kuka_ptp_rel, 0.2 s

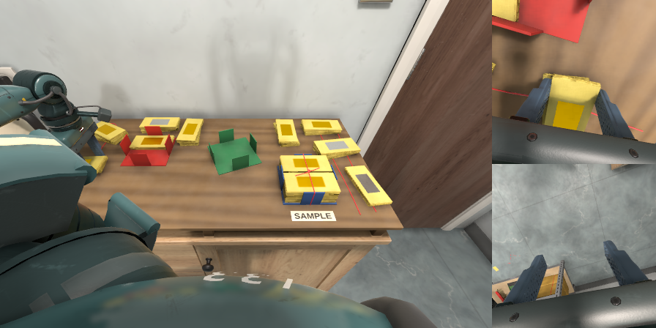R joints 118 100 -87 131 -73 115 -85, 252 -399 1039, 1 0 -100, 87 50 1, 76. L joints 100 121 -100 103 -95 91 -69, 186 615 888, -1 0 -100, -78 -62 1, 58. Torso joints 350. Base. Head 35 45. Camera 96 47 1280, 58 41 -71, 57 -82 0

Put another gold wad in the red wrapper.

L: PTP_REL {A1 -0.05, A2 0.00, A3 0.17, A4 0.01, A5 0.05, A6 0.13, A7 0.00}
L: GRIP(55.2)
